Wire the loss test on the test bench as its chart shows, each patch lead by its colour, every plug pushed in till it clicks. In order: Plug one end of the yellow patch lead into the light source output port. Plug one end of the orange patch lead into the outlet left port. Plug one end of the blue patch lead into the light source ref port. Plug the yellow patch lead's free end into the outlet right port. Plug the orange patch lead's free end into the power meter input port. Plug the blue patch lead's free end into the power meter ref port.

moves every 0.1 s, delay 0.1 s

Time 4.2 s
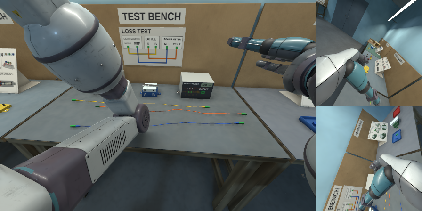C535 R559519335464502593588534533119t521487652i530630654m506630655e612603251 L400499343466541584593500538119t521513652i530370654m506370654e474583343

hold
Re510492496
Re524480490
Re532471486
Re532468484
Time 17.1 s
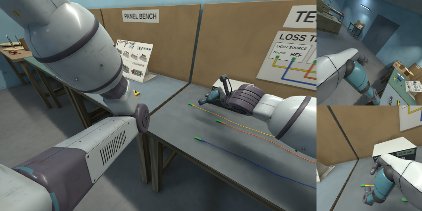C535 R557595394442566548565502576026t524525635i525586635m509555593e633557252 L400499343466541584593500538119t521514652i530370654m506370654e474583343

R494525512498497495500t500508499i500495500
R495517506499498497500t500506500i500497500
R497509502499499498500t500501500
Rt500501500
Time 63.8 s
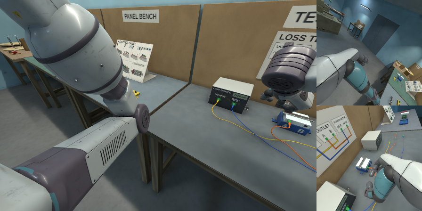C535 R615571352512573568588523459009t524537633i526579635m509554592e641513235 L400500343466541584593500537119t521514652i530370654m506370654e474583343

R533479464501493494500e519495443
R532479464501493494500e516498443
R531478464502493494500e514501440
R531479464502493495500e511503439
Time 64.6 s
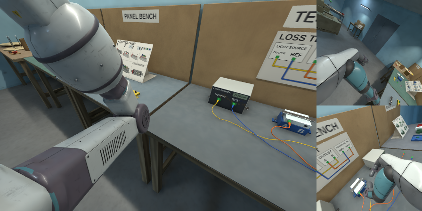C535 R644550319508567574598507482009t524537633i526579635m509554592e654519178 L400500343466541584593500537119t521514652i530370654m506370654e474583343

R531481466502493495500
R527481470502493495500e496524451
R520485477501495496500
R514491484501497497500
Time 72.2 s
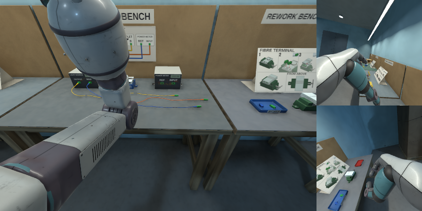C535 R658541304505564576600500493009t524537633i526579635m509554592e652529155 L410480353443552564578559521085t521514652i522371653m508446593e460579347

L516480513482497522500e475499503
L515482513482495522500e472501502
L513486513483493521500e470503501
L511489511485491520500e468505500
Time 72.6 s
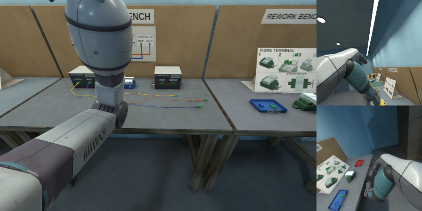C535 R658541304505564577600500493009t524537633i526579635m509554592e652529155 L416472357423546544554584507085t521514652i522371653m508446593e448580348

L508492509488490519500e465507498
L506494508490490519500e462508496
L504497507492489518500e460509494
L504499506494489518500e459510492
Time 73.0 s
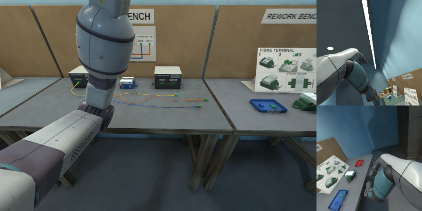C535 R658541304505564576600500493009t524537633i526579635m509554592e652529154 L419468360406527523528596498085t521514652i522371653m508446593e432583346

L504500505495489518500e458509490
L504501504496489518500e456508488
L505502503497489518500e455507486
L507504503498490519500e454506484
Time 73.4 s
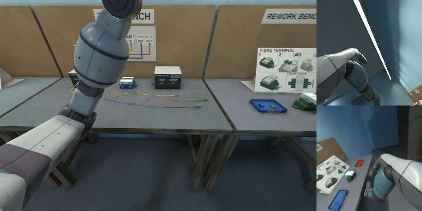C535 R658541304505564576600500493009t524537633i526579635m509554592e652529154 L421467361400501505501600494085t521514652i522371653m508446593e413586341

L509505505498490520500e453503483
L512506506497491521500e454500482
L515509508497492521500e454498480
L518513511496494522500e454495479
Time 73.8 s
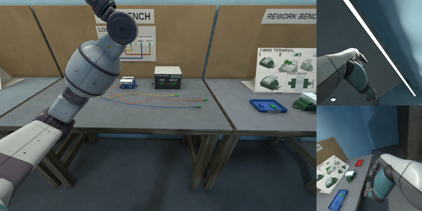C535 R658541304505564577600500493009t524537633i526579635m509554592e652529154 L427469363405470492471595488085t521514652i522371653m508446593e393587333

L521517515495496523500e455492478
L526522520494500524500e456489477
L532528526493506525500e458485477
L539535532489513526500e460481478
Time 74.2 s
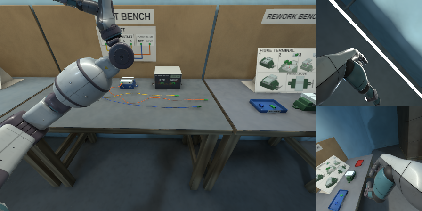C535 R658541304505564577600500493009t524537633i526579635m509554592e652529154 L439477372422438496439577481085t521514652i522371653m508446593e375582323

L548542538484522527500e463476480
L558547541479531527500e468471483
L564546537476537525500e475468488
L563541528474537520500e480467493
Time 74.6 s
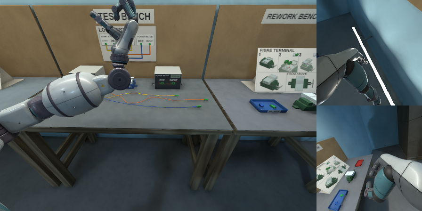C535 R658541304505564576600500493009t524537633i526579635m509554592e652529154 L465495391459419542410543496085t521514652i522371653m508446593e362572316

L558538518472535517500e485468495
L553535509473533516500e486470495
L546535500474529516500e489473495
L540536494477524518500e490474495
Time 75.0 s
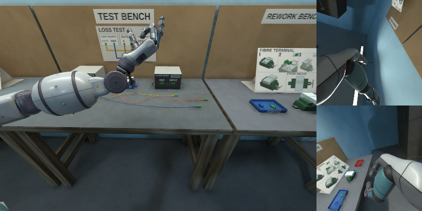C535 R658541304505564576600500493009t524537633i526579635m509554592e652529155 L490513398505439579407526526085t521514652i522371653m508446593e357560315

L535535489482519520500e490477495
L529534487490514523500e495484497
L525533486500510527500e496488498
L521531487510507531500e500489501
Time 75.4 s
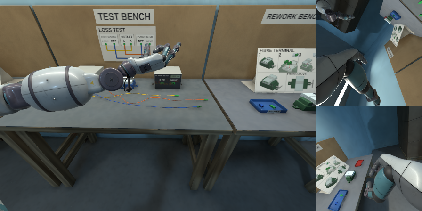C535 R658541304506564576600500493009t524537633i526579635m509554592e652529155 L503528394535458584409504541085t521514652i522371653m508446593e355555314

L518528490520504534500e501492503
L515526494529503536500
L512524497535503535500
L508523501536502533500
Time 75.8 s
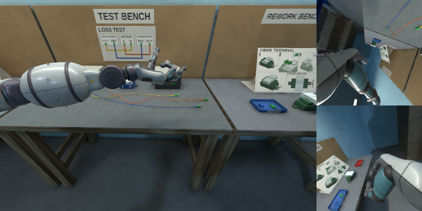C535 R658541304506564576600500493009t524537633i526579635m509554592e652529155 L511540390561457566423446535085t521514652i522371653m508446593e355551315

L505521504535502532500e505496506
L503518507534502531500e506494507
L501517509533503530500
L499519511531503529500
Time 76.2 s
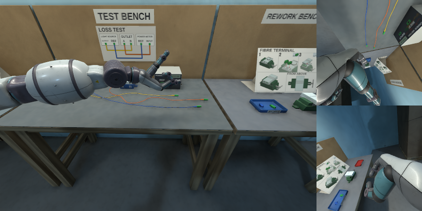C535 R658541304506564576600500493009t524537633i526579635m509554592e652529155 L514550391583463541461408495085t521514652i522371653m508446593e357550317

L496518512530503528500
L495516513528503527500
L493514514526502527500e506496506
L492513515525502526500
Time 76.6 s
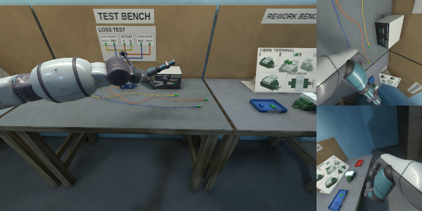C535 R658541304506564576600500493009t524537633i526579635m509554592e652529155 L512558396596487525500411455085t521514652i522371653m508446593e360551319

L490511516523502526500
L489510517521501525500
L488507517519501523500
L488506516517501522500
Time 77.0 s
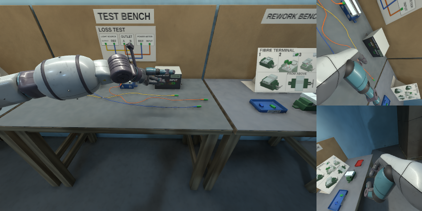C535 R658541304505564576600500493009t524537633i526579635m509554592e652529155 L507564403596518523529437427085t521514652i522371653m508446593e361549321

L488504515516500521500
L487503514515500520500e505497504
L487501514513500519500e505496504
L487500513512499517500e505496504
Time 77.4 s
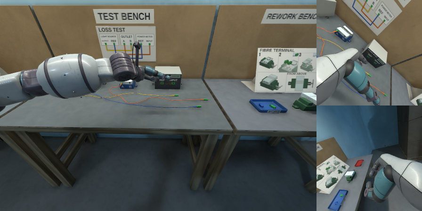C535 R658541304505564576600500493009t524537633i526579635m509554592e652529155 L500567410586542529544468416085t521514652i522371653m508446593e363549323

L488500512510499516500
L489499511509499514500
L490499509508499513500
L491499508507499511500
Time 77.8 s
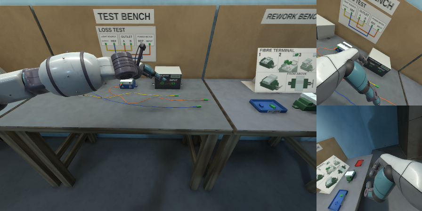C535 R658541304505564576600500493009t524537633i526579635m509554592e652529154 L494568415574556537549492413085t521514652i522371653m508446593e364548324

L492498507506499509500
L493498505504499508500
L495498504503499506500
L496499503503499505500
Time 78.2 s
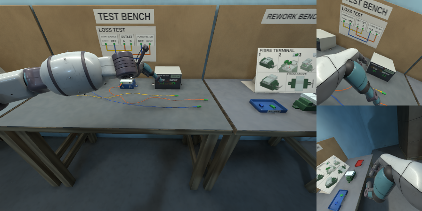C535 R658541304505564576600500493009t524537633i526579635m509554592e652529155 L490567418565563542551505414085t521514652i522371653m508446593e365548325

L498500502
L499500501
hold
hold
hold
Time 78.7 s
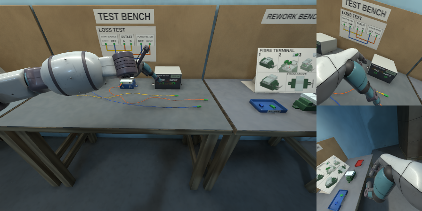C535 R658541304505564576600500493009t524537633i526579635m509554592e652529155 L489567419563564544551508414085t521514652i522371653m508446593e365548325

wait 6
L504505503500503501500t500498501i500510502
L508511506499506501500t500495501i500513502
L513518509498509501500t500491501i500514501
L517523512498512501500t500489501i500511500
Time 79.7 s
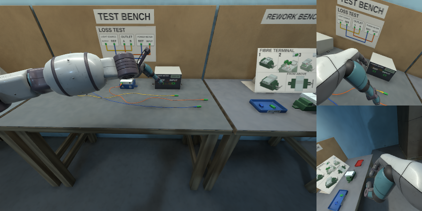C535 R658541304505564576600500493009t524537633i526579635m509554592e652529155 L493572421565566538544508410074t522510653i522384654m508446593e367549326

L520526514498514502500t500489501i500510500
L522528515498515502500i500510497e513503510
L523529516497516502500t500496499i500510492
L523528516497516501500t499494499i501510486
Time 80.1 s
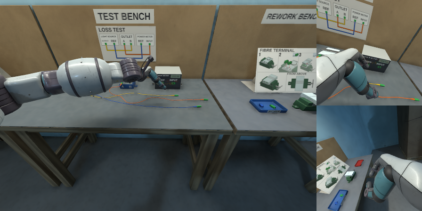C535 R658541304506564576600500493009t524537633i526579635m509554592e652529155 L503584427569569520522505403055t522498654i522399651m508446593e373550331

L523530515497516501500t500491499i503509484
L523532514498515502500t500491498i502509490
L521532511499513501500t501491492i502509495
L517531507499510501500t502490485i501510499
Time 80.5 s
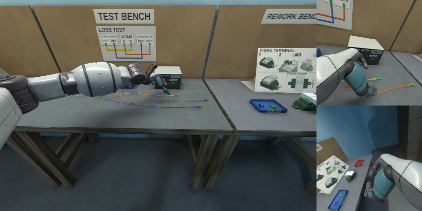C535 R658541304506564576600500493009t524537633i526579635m509554592e652529155 L513597432570572501500502400037t522486651i525411635m508446593e382554337

L511524503499506501500t502489483i501505500
L507515500499503500500t501490488i500505500
L503507500t500491494i500504500
L501502500t500491498
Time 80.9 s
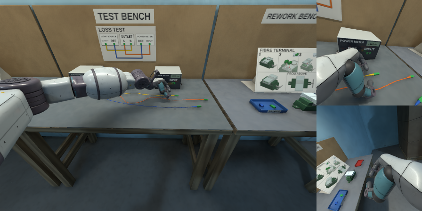C535 R658541304505564576600500493009t524537633i526579635m509554592e652529155 L516605432569572496493500400021t524474634i526418635m508446593e386556339

Li500502500
L500500500
Lt500498500
Lt500498500
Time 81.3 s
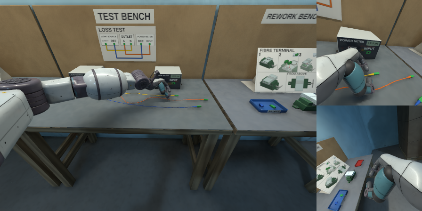C535 R658541304505564576600500493009t524537633i526579635m509554592e652529155 L516605432569572496494500400012t524466633i526421635m508446593e386556339

Lt500497500
Lt500500499i500502499m500499499
L501501501t500499500i500502500m500499500
L506504503500499500500t500496500i500503500
L512508506500498500500
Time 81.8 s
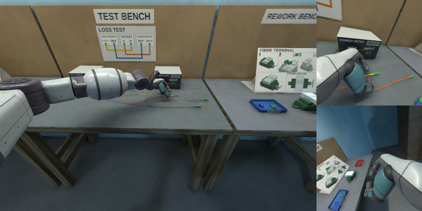C535 R658541304505564576600500493009t524537633i526579635m509554592e652529155 L517605433569572496494500400009t524464633i526422635m508445593e387557339

L514510507500497500500i500502500e515503507
L512511506500497500500t500501500
L507509503500498500500t501498499i501504499m500500497
L502508501t500499500i500501500m501500500
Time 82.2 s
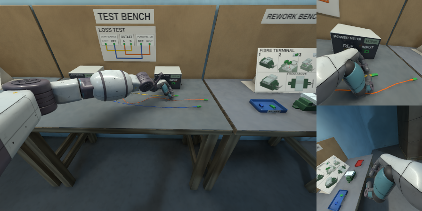C535 R658542304505564576600500493009t524537633i526579635m509554592e652529154 L521609436569572498497500400005t524460633i526424635m508445593e392558341

L500504500i500502499
L500503500i499498501m500500502
Lt499499501
hold
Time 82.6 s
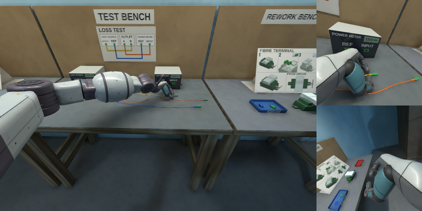C535 R658541304505564576600500493009t524537633i526579635m509554592e652529155 L522611436569572499498500400003t525459633i527425635m509445593e393559342

hold
hold
L501502501t498500501
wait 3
L501501500499500503500t499499499i500501499
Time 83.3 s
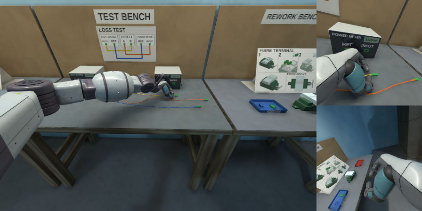C535 R658541304505564576600500493009t524537633i526579635m509554592e652529155 L522611436569572499498500400004t524459634i526424636m508445593e393559342

L501500500497500507500t500497499i501503499m500500498
L501498500494500510500t500495498i501505498m500501496
L501496500492500512500t501493497i501507497
L501496499493501511500t501494498m500500496
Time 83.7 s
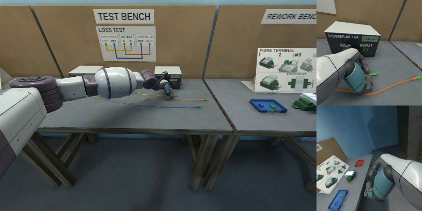C535 R658541304506564576600500493009t524537633i526579635m509554592e652529155 L522610436560580492499491400000t524454632i527429633m508446590e397555344

L501498499495501509500t499502502i499497502m500500503
L500503500t499505503m500500503
L500507500499500502500
L500506500t500502500m500499502
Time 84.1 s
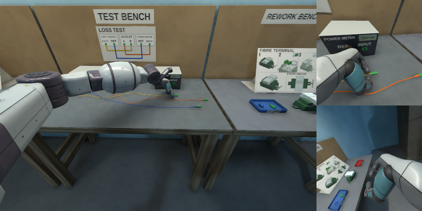C535 R658541304505564576600500493009t524537633i526579635m509554592e652529155 L522611435553584488499486401000t524457633i527428634m509446592e401553346

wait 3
L500504499i499498502
L500503499i499497502
hold
Li499497502
hold
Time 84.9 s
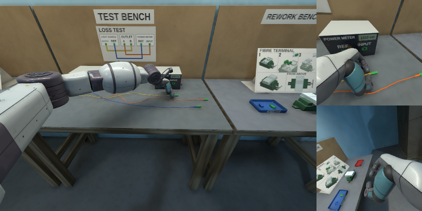C535 R658541304505564576600500493009t524537633i526579635m509554592e652529155 L522611435553584488499487401001t524457633i527427635m509445593e401553346

hold
L500502500
L500501500i499497502
L500501501
L500501501
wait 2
L500502501t500497500i500503500
L500502502t500495500i501505500
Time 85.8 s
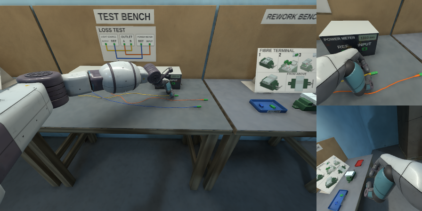C535 R658541304505564576600500493009t524537633i526579635m509554592e652529155 L522610435553584488499486401001t524457633i527426636m509445593e401553346

Li501505500
Lt500496500i501505500
Lt500497500i500504500
Lt500500499i500501499m500500499
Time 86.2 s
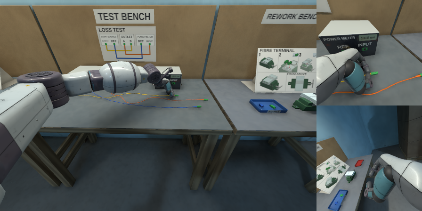C535 R658541304505564576600500493009t524537633i526579635m509554592e652529155 L522611436553584488499486401000t524453633i528431636m509445593e401553346

Lt501498498i501503497m500501497
Lt501495497i501506496m500501496
Lt501496498i501504498m500500496
Lt500498499i500502499m500500496
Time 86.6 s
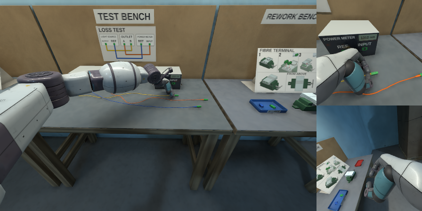C535 R658542304505564576600500493009t524537633i526579635m509554592e652529155 L522611435553584488499486401000t524453633i528432635m509446591e401553346

Lm500500496
Lm500500496
L500500500i500503499m500500496
L499495500
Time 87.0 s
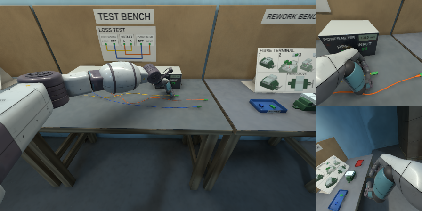C535 R658541304505564576600500493009t524537633i526579635m509554592e652529155 L522611435553584488499486401000t524453633i527432635m509446585e401553346

L498489500500498501500
L495483500500494501500
L492481499500490501500
L487480498501486502500t501496498m500499499
